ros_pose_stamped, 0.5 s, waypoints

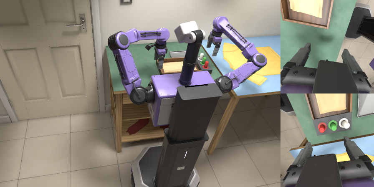R 449 -359 175, 1 0 -100, 100 -2 1, 94. L 400 38 141, 0 0 -100, -100 3 0, 94. Base. Camera -820 470 1087, 70 -19 -69, -20 -98 6
right_pose: {position: {x: 0.4490, y: -0.3593, z: 0.1747}, orientation: {x: 0.716, y: 0.699, z: 0.002, w: 0.002}}
right_gripper: {position: 0.0940}
left_pose: {position: {x: 0.4000, y: 0.0377, z: 0.1409}, orientation: {x: -0.698, y: 0.716, z: 0.001, w: 0.001}}
left_gripper: {position: 0.0938}
base: {forward: 0.0000, left: 0.0000, turn_left: 0.000}

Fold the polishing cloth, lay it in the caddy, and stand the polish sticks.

right_pose: {position: {x: 0.4445, y: -0.3600, z: 0.1768}, orientation: {x: 0.715, y: 0.699, z: -0.001, w: -0.002}}
left_pose: {position: {x: 0.4007, y: 0.0376, z: 0.1409}, orientation: {x: -0.700, y: 0.715, z: -0.001, w: 0.000}}
base: {forward: 0.0005, left: 0.0000, turn_left: 0.000}
